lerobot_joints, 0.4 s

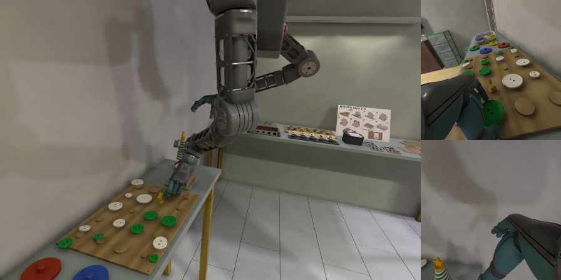R joints -65 22 20 129 93 -20 -32, 259 -304 266, 31 52 -79, 95 -20 24, 96, tips 15 -12 123, 21 106 124, 4 106 125, -13 107 122. L joints -10 -1 -48 69 -42 -91 165, 248 94 9, 34 5 -94, 16 -99 0, 31, tips 16 -15 109, 16 -78 109, 7 -43 74, -10 -40 66. Torso joints 768. Base. Camera -83 799 479, 24 -92 -30, -96 -27 7
{"right_j1.pos": -65.2, "right_j2.pos": 21.8, "right_j3.pos": 20.1, "right_j4.pos": 129.5, "right_j5.pos": 92.6, "right_j6.pos": -20.1, "right_j7.pos": -32.1, "right_grip.pos": 100, "right_thumb_x.pos": 14.9, "right_thumb_y.pos": -12.0, "right_thumb_z.pos": 123.1, "right_index_x.pos": 21.1, "right_index_y.pos": 105.7, "right_index_z.pos": 124.2, "right_middle_x.pos": 3.9, "right_middle_y.pos": 106.3, "right_middle_z.pos": 125.3, "right_ring_x.pos": -12.5, "right_ring_y.pos": 106.7, "right_ring_z.pos": 121.6, "left_j1.pos": -10.3, "left_j2.pos": -1.2, "left_j3.pos": -48.2, "left_j4.pos": 69.2, "left_j5.pos": -41.6, "left_j6.pos": -90.8, "left_j7.pos": 165.5, "left_grip.pos": 33, "left_thumb_x.pos": 15.7, "left_thumb_y.pos": -14.5, "left_thumb_z.pos": 109.5, "left_index_x.pos": 15.7, "left_index_y.pos": -78.4, "left_index_z.pos": 109.0, "left_middle_x.pos": 6.5, "left_middle_y.pos": -43.2, "left_middle_z.pos": 74.0, "left_ring_x.pos": -9.9, "left_ring_y.pos": -40.4, "left_ring_z.pos": 65.8, "t1.pos": 767.8, "forward.pos": 0.0, "left.pos": 0.0, "turn_left.pos": 0.0}

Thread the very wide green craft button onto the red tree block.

{"right_j1.pos": -65.2, "right_j2.pos": 21.8, "right_j3.pos": 20.1, "right_j4.pos": 129.5, "right_j5.pos": 92.6, "right_j6.pos": -20.1, "right_j7.pos": -32.0, "right_grip.pos": 100, "right_thumb_x.pos": 14.9, "right_thumb_y.pos": -12.0, "right_thumb_z.pos": 123.1, "right_index_x.pos": 21.1, "right_index_y.pos": 105.6, "right_index_z.pos": 124.3, "right_middle_x.pos": 3.9, "right_middle_y.pos": 106.3, "right_middle_z.pos": 125.3, "right_ring_x.pos": -12.6, "right_ring_y.pos": 106.7, "right_ring_z.pos": 121.6, "left_j1.pos": -11.4, "left_j2.pos": -0.3, "left_j3.pos": -48.2, "left_j4.pos": 73.0, "left_j5.pos": -41.8, "left_j6.pos": -92.7, "left_j7.pos": 163.9, "left_grip.pos": 16, "left_thumb_x.pos": 15.6, "left_thumb_y.pos": -18.6, "left_thumb_z.pos": 108.2, "left_index_x.pos": 16.7, "left_index_y.pos": -74.2, "left_index_z.pos": 107.5, "left_middle_x.pos": 6.6, "left_middle_y.pos": -43.2, "left_middle_z.pos": 69.9, "left_ring_x.pos": -9.9, "left_ring_y.pos": -40.5, "left_ring_z.pos": 61.5, "t1.pos": 767.7, "forward.pos": 0.0, "left.pos": -0.1, "turn_left.pos": 0.0}
